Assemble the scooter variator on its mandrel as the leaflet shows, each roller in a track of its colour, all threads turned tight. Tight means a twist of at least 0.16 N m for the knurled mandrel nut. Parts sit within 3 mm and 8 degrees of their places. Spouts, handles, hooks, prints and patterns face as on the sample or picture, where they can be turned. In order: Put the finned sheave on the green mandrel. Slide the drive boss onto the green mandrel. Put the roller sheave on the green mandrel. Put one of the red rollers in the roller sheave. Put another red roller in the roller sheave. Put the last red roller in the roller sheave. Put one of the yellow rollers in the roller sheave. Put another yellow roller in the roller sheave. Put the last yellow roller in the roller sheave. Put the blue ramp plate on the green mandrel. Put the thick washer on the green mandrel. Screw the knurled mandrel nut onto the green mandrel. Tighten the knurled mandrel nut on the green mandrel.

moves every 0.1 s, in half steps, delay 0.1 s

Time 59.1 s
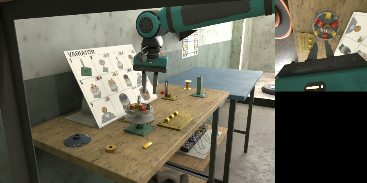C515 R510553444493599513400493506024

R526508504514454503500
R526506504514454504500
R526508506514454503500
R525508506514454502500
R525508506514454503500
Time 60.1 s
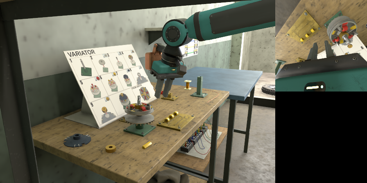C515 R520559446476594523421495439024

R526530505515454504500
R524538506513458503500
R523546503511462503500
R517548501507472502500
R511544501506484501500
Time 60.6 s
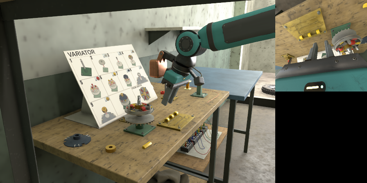C515 R525568447467592522443499418024

R506528501
hold
hold
R502498499
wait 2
R498512501500498500500
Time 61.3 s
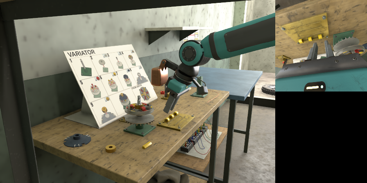C515 R525572448466591523445500416024

R497528502
R495538503
R496540505
R498532504
R498524501
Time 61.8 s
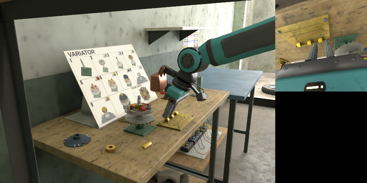C515 R524579448466591522446500416024

hold
hold
R502500499
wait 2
R503498501500500500486
hold
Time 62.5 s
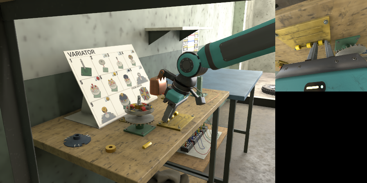C515 R524581448466591522446500416020

hold
hold
R502486499
R501468497
R493440497497504499500
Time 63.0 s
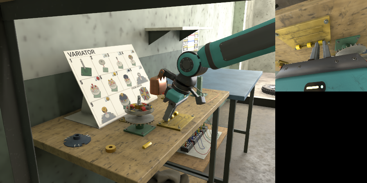C515 R524578448466591522446500416012

R485412495495510496500
R470398494490516492500
R456398491485522486500
R443412489481528484500
R437428488481532482500
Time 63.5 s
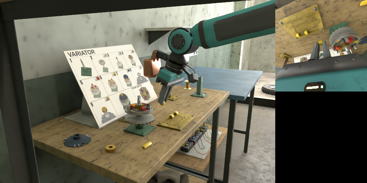C515 R515558447477596518434498425012

R436440486479534481500
R434448485479534481500
R433458486478534482500
R435468486479532482500
R443488486481530482500
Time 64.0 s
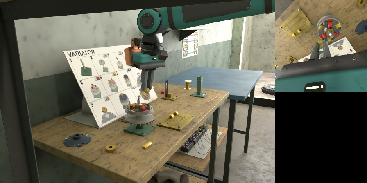C515 R503549444492599508418498443012

R452516488483524486500
R465534492489518491500
R482540494494510494500
R493530496
hold
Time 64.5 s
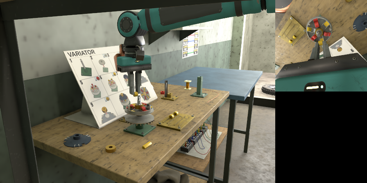C515 R495555443500600500412500453012

R501506498
hold
hold
hold
R501508498500494500500
R499516497500490500500
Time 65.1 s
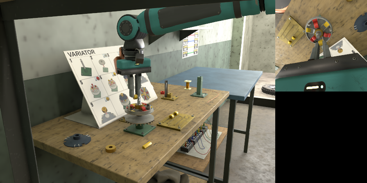C515 R495556443500600500412500453012

R498524499500490500500
R500524500
R503520499
R505514499
R505510499
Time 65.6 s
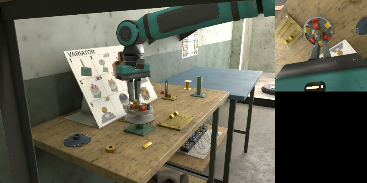C515 R495561443500600500414500449012

R503510499
R500508500
R500506500
R501502498
hold
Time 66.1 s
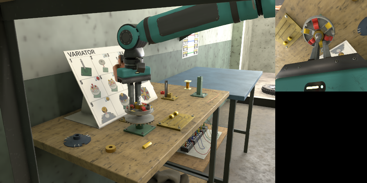C515 R495563443500600500414500449012

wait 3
R503498499500500500503
hold
R501484498
R501462498
R507428500501498503500
R517398503504494505500
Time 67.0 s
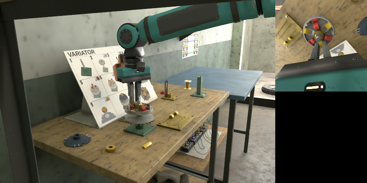C515 R495560443500600500414500449012

R538406511509488508500
R565450521515478514500
R587506527520470520509
R598552531523466523500
R600576531523466523500
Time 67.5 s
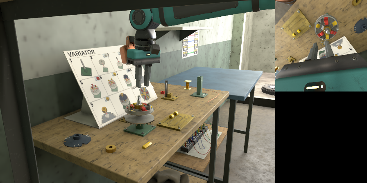C515 R509551447488599510424497435024

R599586532524466521500
R594582529525468521500
R587576525522470520500
R572562523517476517500
R554546517514482512500
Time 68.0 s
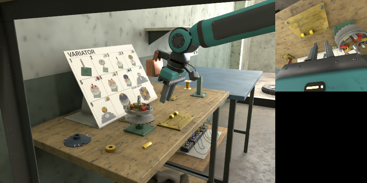C515 R528568454470593520442498419024

R535528511
R519514504505494504500
R508504502
hold
hold
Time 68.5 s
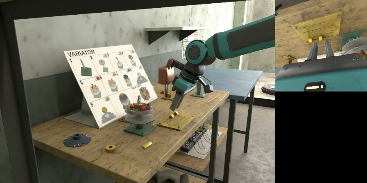C515 R532572455466591522446500416024

hold
R498512501
R497528502
R495540503
R497540502
R498532501
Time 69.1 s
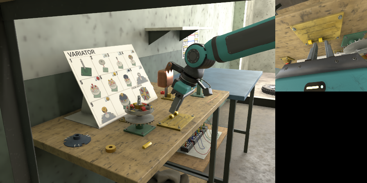C515 R531577456466591522446500416024

R501522502
R500512500
hold
hold
hold
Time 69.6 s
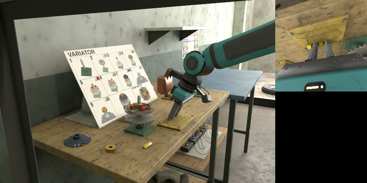C515 R531581456466591522446500416024

R503498501500500500486
hold
hold
R502498499
R501494497
R497474495499498498500
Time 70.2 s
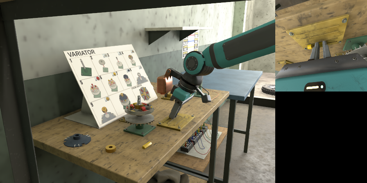C515 R531581456466591522446500416012

R492450491500494496500
R477432479497484488500
R461422468494472480500
R449420461492464475500
R444420455492462472500
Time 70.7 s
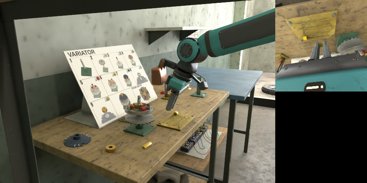C515 R523567450474596514461503408012

R443420454492460473500
R445420453492460473500
R443424455491460471500
R445432454491462471500
R449462459491464475500
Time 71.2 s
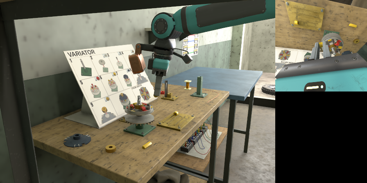C515 R511551441492600504489503401012

R459496465491470479500
R474524476495480486500
R486534486
R496526494498496498500
hold
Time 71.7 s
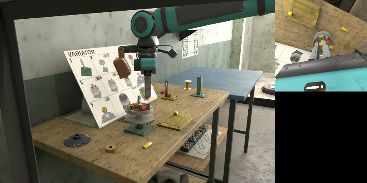C515 R506555437500600500501500400012

hold
hold
hold
R502510498500498500500
R502520500
R502528500
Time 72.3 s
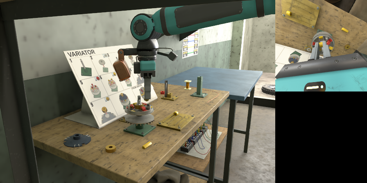C515 R506557437500600500502500400012

R502526500
R500520498
R502514496
R502512496
R502510498
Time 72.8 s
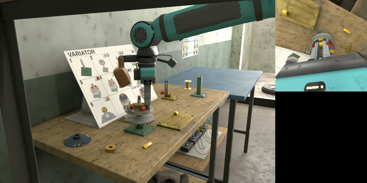C515 R506562437500600500502500400012

R500508498
R500506498
hold
hold
hold
R502498500500498500503
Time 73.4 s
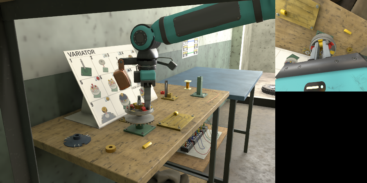C515 R506564437500600500502500400012

hold
R502488500
R502468498
R504446500502502502500
R510432504502504504500
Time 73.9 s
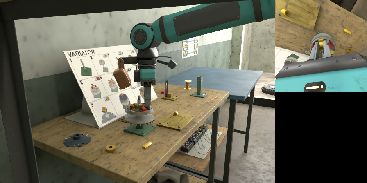C515 R506561437500600500503500400015

R524440517502512508500
R539464533504522514500
R556498546506530520509
R566526554507534524500
R571542557508536525500
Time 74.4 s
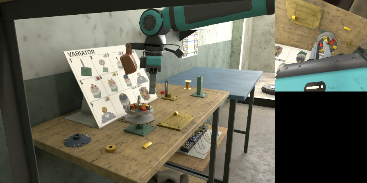C515 R513553443491600503490502401024

R572552557510538527500
R572556558509540527500
R572556558509540527500
R568552556508538525500
R562548551509534522500
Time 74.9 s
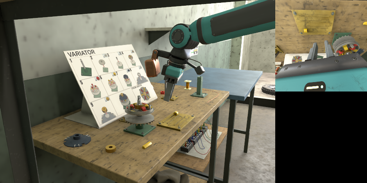C515 R528565455474596513461502408024

R552540542508528518500
R541530531506520515500
R526518522505514509500
hold
R507502503
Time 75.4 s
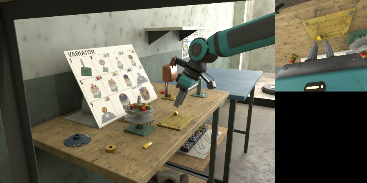C515 R537572463466591522446500416024

hold
hold
hold
R498512501
R497528502
R495538503
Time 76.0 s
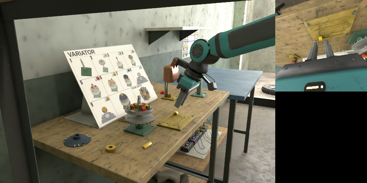C515 R537574464466591523445500416024

R495538503
R498532501
R500526500
hold
hold
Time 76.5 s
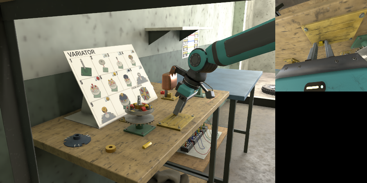C515 R536581464466591523445500416024

hold
hold
R500498500498500501486
hold
hold
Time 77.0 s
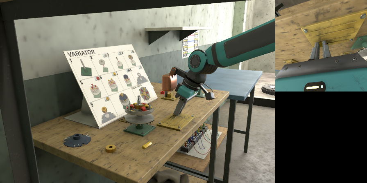C515 R536581464466591522445500416012

hold
R501488497
R497466495500504500500
R490450488497514499500
R476446478492528498500
R466452468488538496500
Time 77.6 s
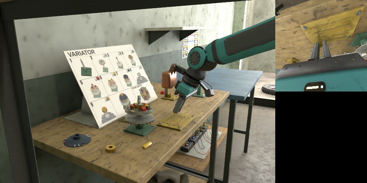C515 R534575463468592523439498420012

R459454463488542497500
R459456462486544496500
R458456463486544497500
R458458463487546497500
R458458463487546497500
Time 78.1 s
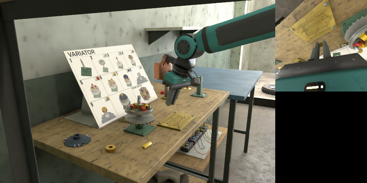C515 R526567456477595522419494442012

R458456462487546498500
R459458463486544497500
R458458462486544498500
R459458462486544497500
R458456461486544498500
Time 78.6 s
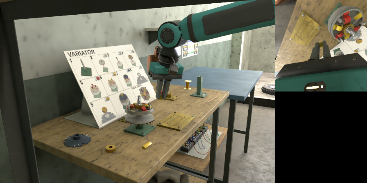C515 R517558448486597519404492473012

R458458461484544496500
R458458462484546497500
R458458461484546496500
R459460463486544496500
R458462462486544497500
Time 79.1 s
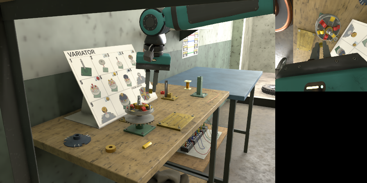C515 R507549440494599512401493508012

R458474462486544498500
R459486463485544497500
R462510464487540497500
R469538470489536497500
R478552476493526498500
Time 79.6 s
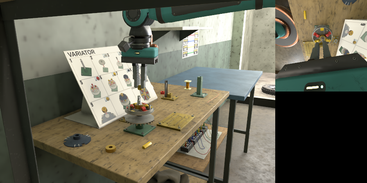C515 R498547432499600503408498539012

R488554488
R496538493497506499500
R501520497
hold
hold
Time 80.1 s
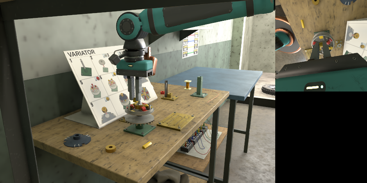C515 R496556430500600500412500548012

hold
R502508499
R502518499500502500500
R502526499
R500526500
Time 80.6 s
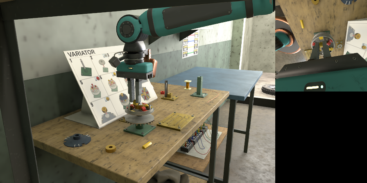C515 R496559430500600500412500548012

R500520500
R500514500
R500512500
R500510500
R502510499
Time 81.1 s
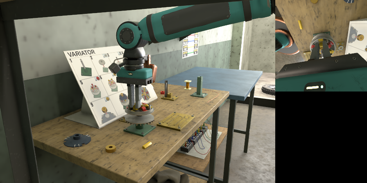C515 R495562430500600500412500548012

R502506499
hold
hold
hold
R501498497500500500503
hold
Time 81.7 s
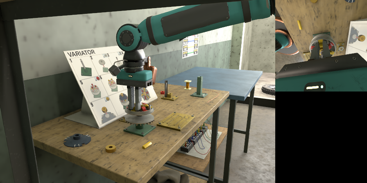C515 R495564430500600500412500548015

hold
R502498499
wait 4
R502476499
R499452498501498502500
R488430495505488502500
